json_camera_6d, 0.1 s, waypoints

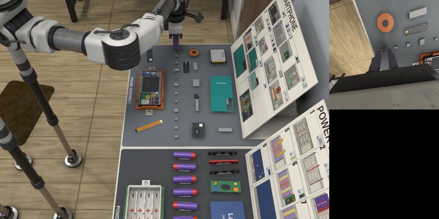R 43 -248 1335, 4 62 79, -2 79 -62, 20. Base. Camera 936, -4 -61 -79
{"arm": {"position": [0.043, -0.248, 1.335], "rotation": [0.999, -0.008, -0.045, -0.021, 0.788, -0.615], "gripper": 0.020}, "base": [0.000, 0.000, 0.000]}

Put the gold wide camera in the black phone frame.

{"arm": {"position": [0.044, -0.244, 1.340], "rotation": [0.999, -0.002, -0.052, -0.030, 0.788, -0.615], "gripper": 0.020}, "base": [0.000, 0.000, 0.001]}
